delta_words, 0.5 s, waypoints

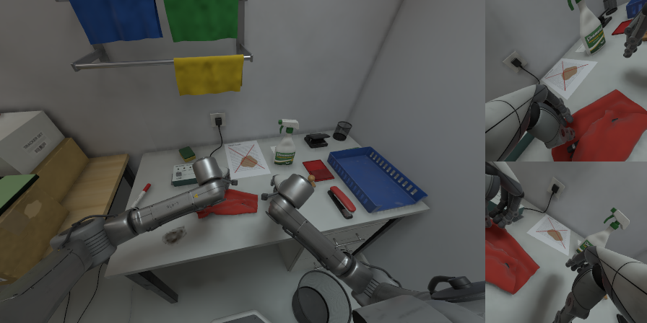R 136 596 430, 0 100 7, 1 -7 100, 104, tips 9 -8 134, 25 113 135, 6 114 135, -11 115 131. L -79 606 473, -1 100 -5, -16 -6 -99, 10, tips 16 -37 134, 25 -64 135, 7 -64 135, -11 -64 131. Base. Head -11 43. Camera 1411, 0 68 73, 100 0 0

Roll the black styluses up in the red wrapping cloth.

R right 0 close 20t502511500i500486501m500487500r500486500 L right 23 down 22 away 10 close 1t500500500i500500500m500500499r500500500
